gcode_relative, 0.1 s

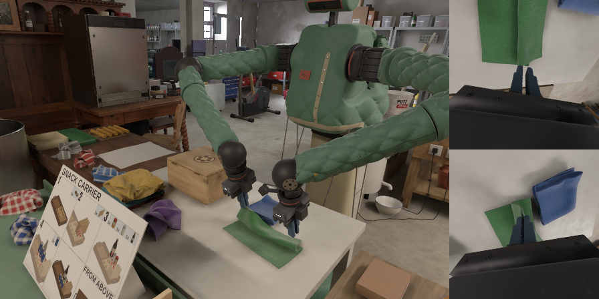R 689 149 84, -30 0 -95, -95 -1 30, 3. L 677 352 82, -27 -1 -96, -96 -4 27, 8. Camera 1326 798 616, -60 -72 -35, -77 64 2

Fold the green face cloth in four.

T1 G91 G1 X0.1 Y-0.1 Z0.0 A0.0 B0.0 C0.0 S3.4
T2 G91 G1 X-8.6 Y-4.1 Z-1.5 A0.5 B-3.3 C1.8 S31.0
